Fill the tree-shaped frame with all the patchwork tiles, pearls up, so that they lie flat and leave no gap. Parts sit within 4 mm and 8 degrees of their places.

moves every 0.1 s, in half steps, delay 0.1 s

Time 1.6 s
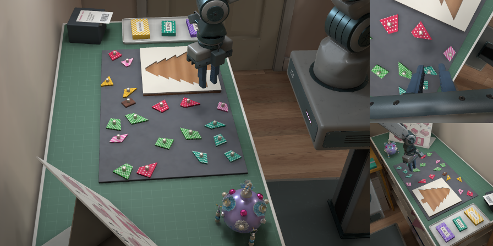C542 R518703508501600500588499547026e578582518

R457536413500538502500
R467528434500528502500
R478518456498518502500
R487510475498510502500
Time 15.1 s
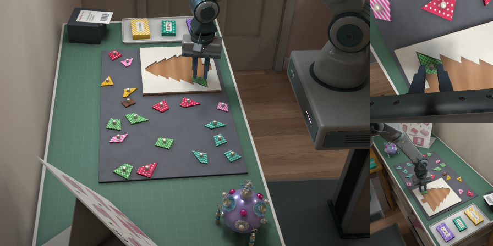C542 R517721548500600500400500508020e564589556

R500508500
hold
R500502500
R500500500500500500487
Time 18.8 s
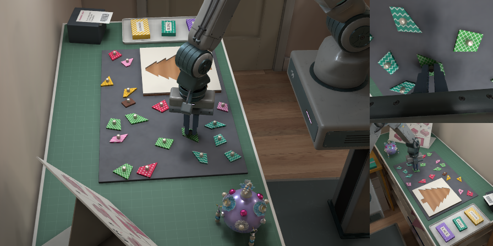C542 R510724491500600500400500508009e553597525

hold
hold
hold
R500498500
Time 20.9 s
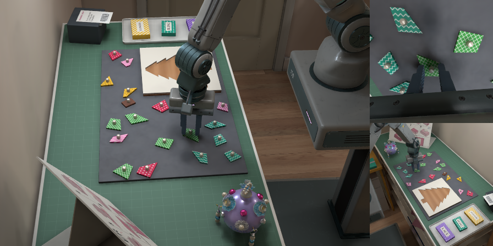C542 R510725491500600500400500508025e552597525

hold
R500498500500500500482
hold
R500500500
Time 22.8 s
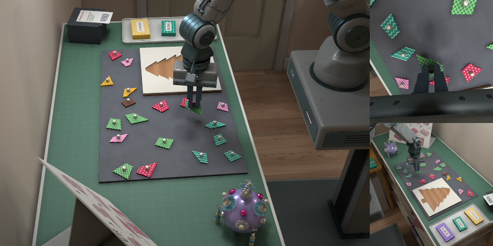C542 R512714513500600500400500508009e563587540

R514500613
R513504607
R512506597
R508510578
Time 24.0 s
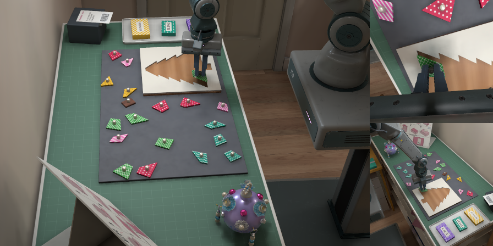C542 R517718548500600500400500508009e567587555

R500514500
R502518500
R502516500
R500512500
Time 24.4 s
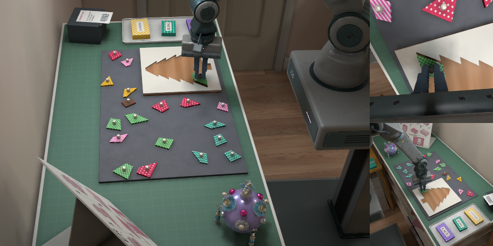C542 R517721548500600500400500508009e565589555

R500510500
R502508498
R503506496
R501504496
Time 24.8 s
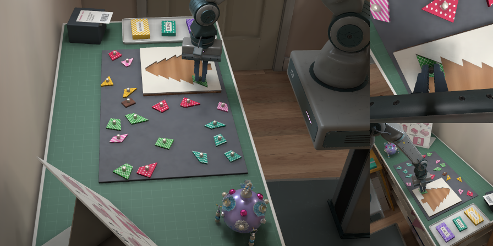C542 R517723547500600500400500508009e563589555

hold
hold
R500500500498500500511
hold
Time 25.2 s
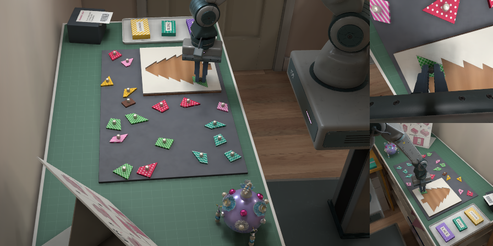C542 R517723547500600500400500507020e563589555

hold
hold
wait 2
R500492500
R500484500502500498500
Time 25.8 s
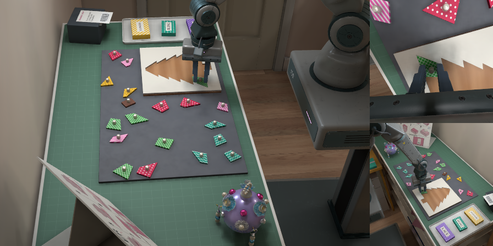C542 R517722547500600499400500507020e564589556

R500476498502502500500
R496472497500506500505
R489472489500516500500
R480476482500528500500
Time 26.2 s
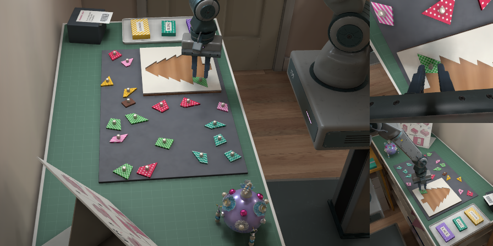C542 R516717546500600500401500513025e567587554

R466484468500544500500
R455490459500560500500
R445498448500572500500
R438500443500580500500
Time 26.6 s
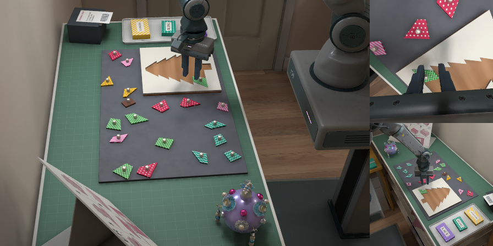C542 R507714538500600500415500552025e563588547

R436500442500584500500
R436500442502586500500
R436500442502586502500
R436500442500584502500
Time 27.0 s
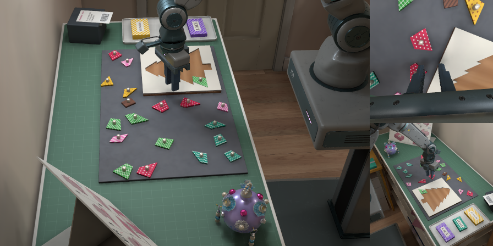C542 R493714525501600500463500593025e555594535

R438500441500584502500
R438500443500584502500
R441504445500580502500
R445506450500574502500
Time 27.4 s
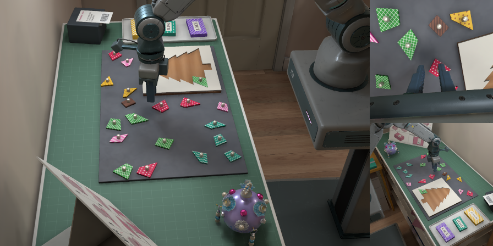C542 R478715511500600500530500596025e548602523

R457510461500558500500
R468512470500542500500
R480512482500526502500
R489508491500514502500
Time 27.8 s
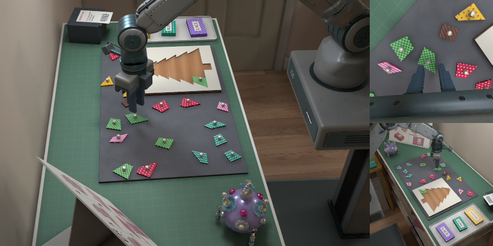C542 R472717506500600500555499583025e544608516

R498504496
R500502500498502500500
hold
hold
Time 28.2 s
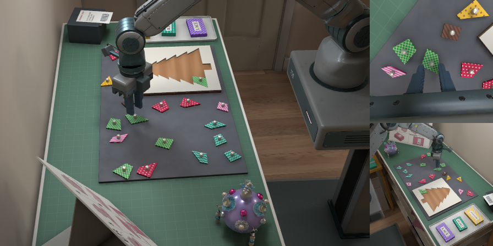C542 R472718506500600500557500582025e543609516

R500512500
R500526502
R500530502
R500524500
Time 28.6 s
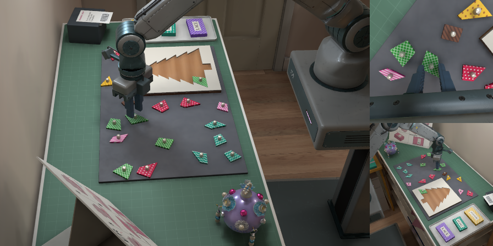C542 R472722506500600500557500583025e542611516

R500516500
R500510500
hold
hold
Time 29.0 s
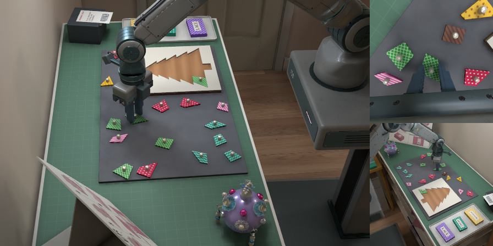C542 R472725506500600500556500583025e541612515

R500500500502500500482
hold
R500500500500500500500
hold
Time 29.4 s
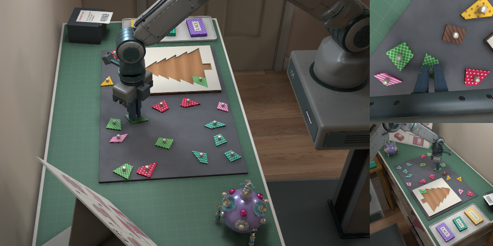C542 R472725506500600500557500583009e541612515

R500500500500500500497
hold
hold
hold
R500490500
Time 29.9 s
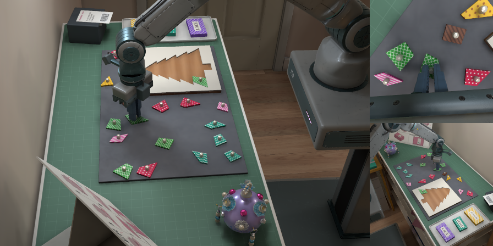C542 R472725506500600500557500583009e541612515

R500480500
R502470504498498502500
R503464508498496502500
R511464521500490500500
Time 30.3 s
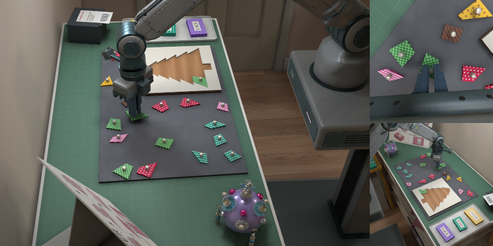C542 R472719506499600499555501583009e543609516

R518468534500484498500
R531478557500472498500
R540486578500462500500
R550494594500454500500
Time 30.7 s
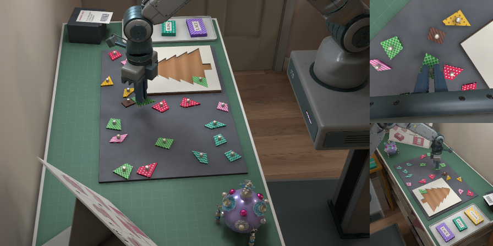C542 R478714518500600500538500593009e548601524

R555498604500450500500
R558500608500448498500
R558500608500446498500
R558500608500446500500
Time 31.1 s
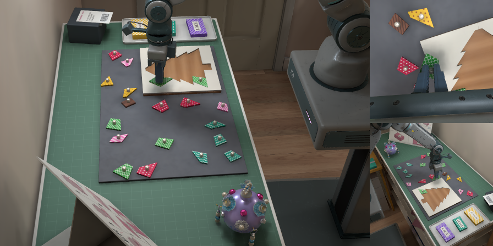C542 R490714540500600499500501600009e554594539

R558500608500446500500
R558500608500446498500
R556500606500446498500
R553504600500450500500
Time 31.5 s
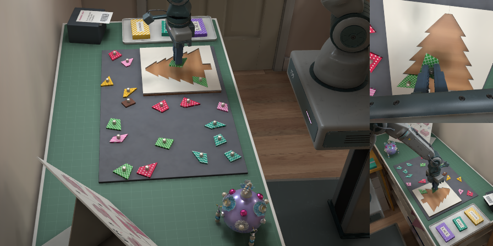C542 R503714564500600499461501592009e562590554

R548506591500454500500
R539510574502462500500
R529514555502472500500
R518512532500484500500
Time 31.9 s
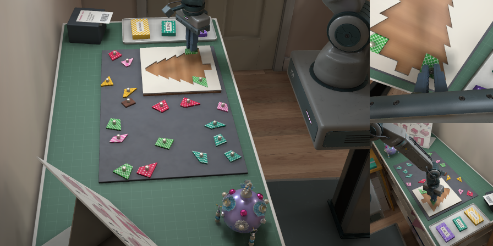C542 R512716580500600500437500577009e566590564

R508510517500492498500
R503506508
hold
hold
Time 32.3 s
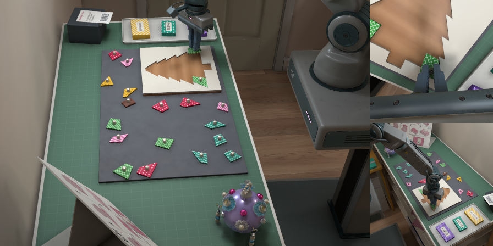C542 R513717582501600500434501575009e566591566

R500506498500500502500
R498514498
R498518500
R500516500
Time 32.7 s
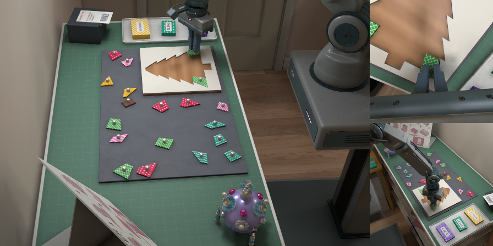C542 R513720582500600500434500575009e565592566

R500514500
R500510500
R500508504
R503506506
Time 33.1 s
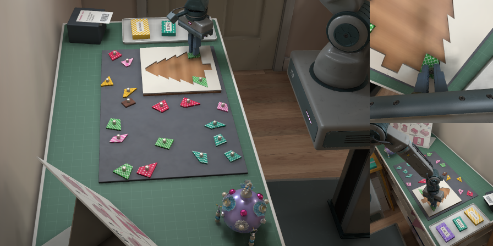C542 R513722583500600500434500575009e563593567

hold
hold
hold
R500500500500500500512
hold
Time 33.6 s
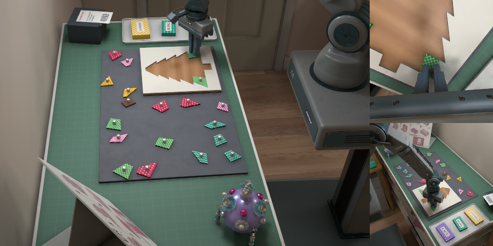C542 R513723583500600500434500575010e563593567

hold
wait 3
R502492500
R500484500
R500476498
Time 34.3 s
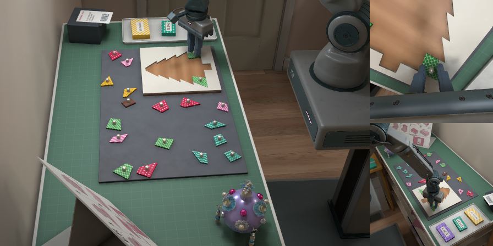C542 R513722583500600500434500575021e564592567

R495472495500502500505
R486474482500504500500
R474478467500508500500
R457484447500514500500
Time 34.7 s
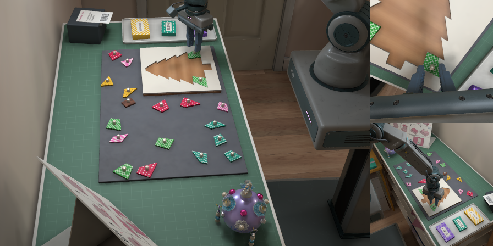C542 R511716580500600500435500576026e566590564

R445490428500518500500
R433496414500522500500
R426500405500524500500
R423502401500524500500
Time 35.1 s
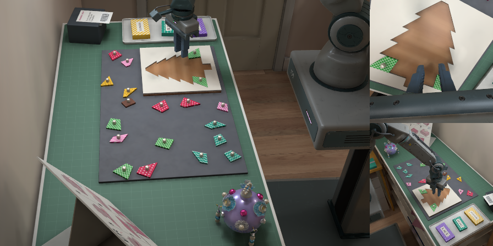C542 R498714564500600500447500585026e558593554

R423500399500524500500
R423500399500524500500
R423500401500524500500
R428504406500524502500
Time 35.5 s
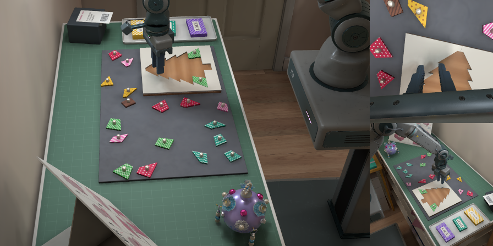C542 R479714540501600500465500594026e548600542

R433506414500522502500
R447510432500516500500
R462512450500512500500
R476512471500508502500
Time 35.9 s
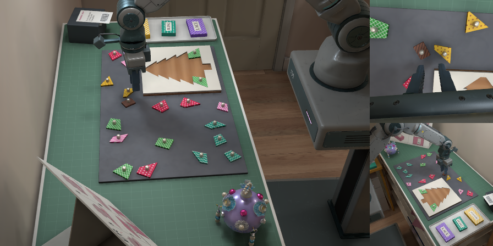C542 R467716525501600500478500598026e540609533

R488508483
R495504495
R498502500
hold
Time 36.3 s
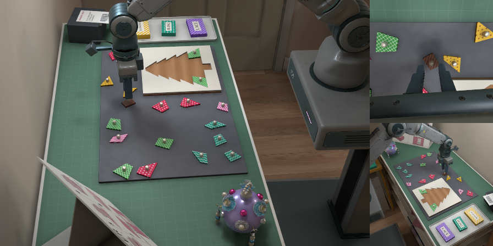C542 R466718523500600500480500598026e539611531

hold
R500512500
R500526500
R500530500
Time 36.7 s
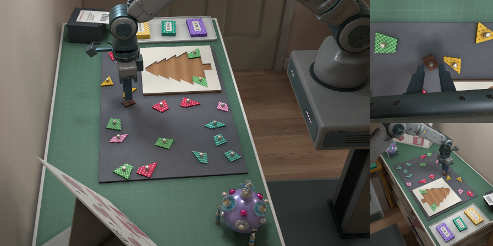C542 R466720523500600500480500598026e538612531

R500524500
R500516500
R500510500
R500504500
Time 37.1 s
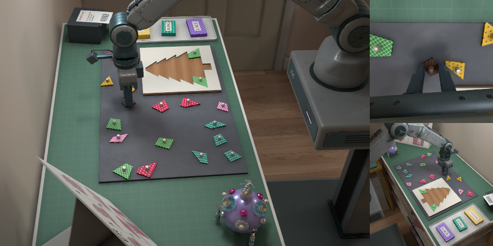C542 R466724523500600500480500598026e537614531

hold
R500500500500502500482
hold
hold
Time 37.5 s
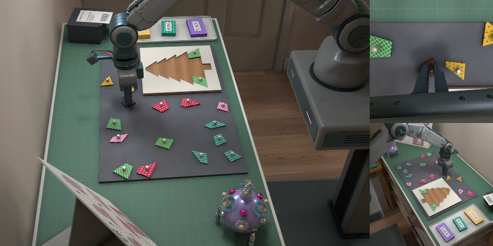C542 R466724522500600500480500598009e537614531

R500500500498500500497
R500500500498500500497
R500500500500500500497
hold
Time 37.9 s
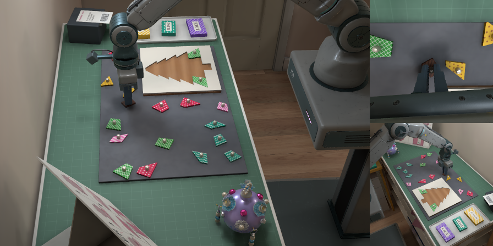C542 R466724522500600500480500598009e537614531

hold
R500490502
R500480502
R502470502500498500500
